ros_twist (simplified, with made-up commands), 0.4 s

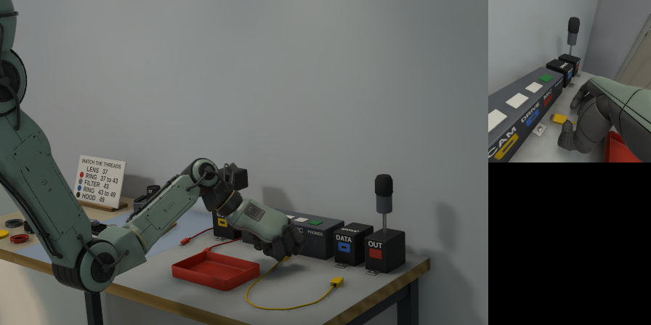R 707 144 22, 40 22 -89, 48 -88 0, 18, tips 22 30 129, 23 82 130, 8 52 90, -13 49 79. Base. Camera -159 -1366 649, 45 86 -23, 88 -47 -6

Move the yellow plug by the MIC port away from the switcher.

twist: {linear: {x: 0.026, y: 0.020, z: -0.056}, angular: {x: 0.00, y: 0.00, z: 0.00}}
gripper: {position: 0.018}
thumb: {thumb_x: 0.000, thumb_y: 0.000, thumb_z: 0.000}
index: {index_x: 0.000, index_y: 0.000, index_z: 0.000}
middle: {middle_x: 0.000, middle_y: 0.000, middle_z: 0.000}
ring: {ring_x: 0.000, ring_y: 0.000, ring_z: 0.000}
cmd_vel: {linear: {x: 0.000, y: 0.000}, angular: {z: 0.000}}
